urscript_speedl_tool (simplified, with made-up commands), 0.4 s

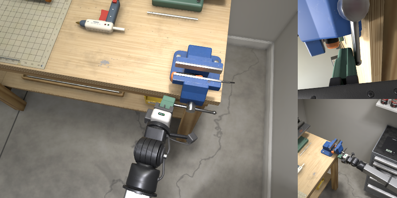R 40 725 281, 31 27 91, -5 96 -27, 0. Camera 790, -3 93 37, 100 3 0

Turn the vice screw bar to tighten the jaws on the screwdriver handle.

speedl(in_tool([0.075, 0.141, 0.053, 0.00, 0.01, 0.00]), a=5)
rq_move(255)
